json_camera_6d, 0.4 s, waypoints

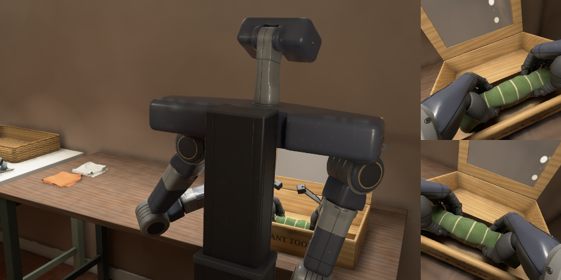R 332 307 1448, -32 84 44, 46 -27 85, 23, tips 14 23 125, 21 62 126, 4 59 126, -13 55 122, -27 56 109. L 236 292 1496, 34 93 12, -46 28 -85, 28, tips 14 -24 125, 21 -68 125, 4 -66 125, -12 -65 122, -28 -65 110. Base. Camera 1538, 2 -97 -25
{"right": {"position": [0.332, 0.307, 1.448], "rotation": [-0.828, -0.477, 0.294, 0.457, -0.274, 0.846], "gripper": 0.023, "thumb": [0.014, 0.023, 0.125], "index": [0.021, 0.062, 0.126], "middle": [0.004, 0.059, 0.126], "ring": [-0.013, 0.055, 0.122], "little": [-0.027, 0.056, 0.109]}, "left": {"position": [0.236, 0.292, 1.496], "rotation": [0.821, -0.235, -0.520, -0.457, 0.275, -0.846], "gripper": 0.028, "thumb": [0.014, -0.024, 0.125], "index": [0.021, -0.068, 0.125], "middle": [0.004, -0.066, 0.125], "ring": [-0.012, -0.065, 0.122], "little": [-0.028, -0.065, 0.110]}, "base": [0.000, 0.000, 0.000]}

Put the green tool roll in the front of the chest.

{"right": {"position": [0.330, 0.319, 1.447], "rotation": [-0.809, -0.489, 0.326, 0.456, -0.172, 0.873], "gripper": 0.008, "thumb": [0.015, 0.028, 0.124], "index": [0.021, 0.059, 0.126], "middle": [0.004, 0.059, 0.126], "ring": [-0.013, 0.054, 0.121], "little": [-0.027, 0.056, 0.109]}, "left": {"position": [0.234, 0.304, 1.495], "rotation": [0.841, -0.246, -0.483, -0.455, 0.164, -0.875], "gripper": 0.026, "thumb": [0.015, -0.026, 0.124], "index": [0.021, -0.068, 0.125], "middle": [0.004, -0.067, 0.125], "ring": [-0.012, -0.065, 0.122], "little": [-0.028, -0.064, 0.110]}, "base": [0.000, 0.000, 0.000]}
